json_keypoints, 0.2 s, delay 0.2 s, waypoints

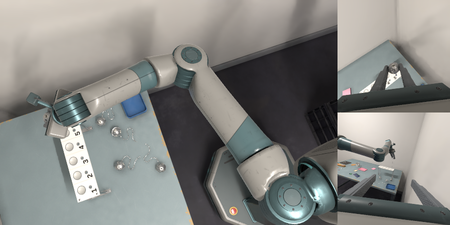R 686 -30 524, -14 95 -27, 99 14 -1, 128. L 561 725 403, 31 44 -84, 82 -57 0, 39. Camera 232 466 1349, 20 -9 -98, -42 -91 0
{"right": {"points": [702.5, -144.8, 556.1, 612.7, -40.7, 524.9, 759.3, -19.9, 523.6]}, "left": {"points": [524.7, 671.9, 503.6, 585.7, 708.3, 402.5, 537.1, 741.8, 402.5]}}

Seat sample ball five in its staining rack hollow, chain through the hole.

{"right": {"points": [702.6, -145.0, 556.0, 612.7, -40.9, 524.8, 759.3, -20.1, 523.5]}, "left": {"points": [533.2, 685.5, 494.5, 593.0, 723.5, 394.0, 549.5, 754.3, 394.0]}}
